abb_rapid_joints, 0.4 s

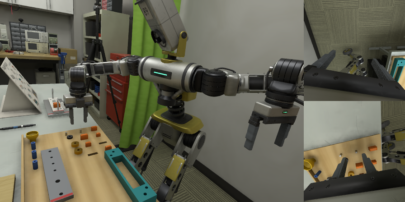R joints 67 58 -71 119 -100 96 -16, 377 -228 81, -1 0 -100, -97 25 1, 46. L joints 81 128 -64 133 -73 99 -113, 170 450 206, 0 0 -100, 86 -51 0, 110. Torso joints 312. Base. Camera 743 481 441, -74 -60 -30, -65 75 11
T_ROB_R: MoveAbsJ [67.4,57.7,-70.6,119.3,-100.0,96.0,-16.4], vmax, fine, tool0;
T_ROB_R: g_MoveTo 45.7;
T_ROB_L: MoveAbsJ [80.5,127.8,-63.9,132.6,-73.1,99.3,-112.9], vmax, fine, tool0;
T_ROB_L: g_MoveTo 110.0;
Set_torso [311.6];
Set_base [0.0,0.0,0.0];

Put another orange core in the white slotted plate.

T_ROB_R: MoveAbsJ [66.8,46.5,-73.2,116.2,-104.1,96.5,-9.0], vmax, fine, tool0;
Set_base [-0.1,0.0,0.0];
